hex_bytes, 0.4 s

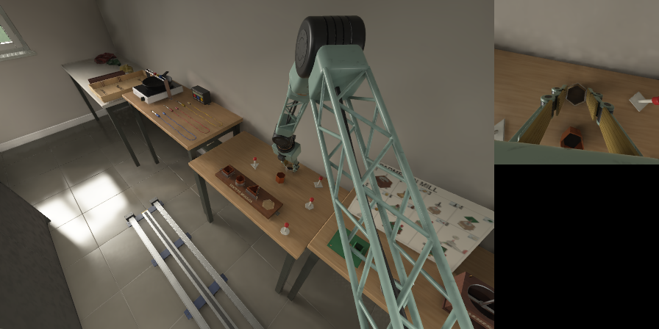R 256 848 853, 28 91 32, 74 0 -67, 51. Base. Head 14 45. Camera 889, 0 70 71, 100 0 0

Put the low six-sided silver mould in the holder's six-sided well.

84480972D800800800BFC800800800800800
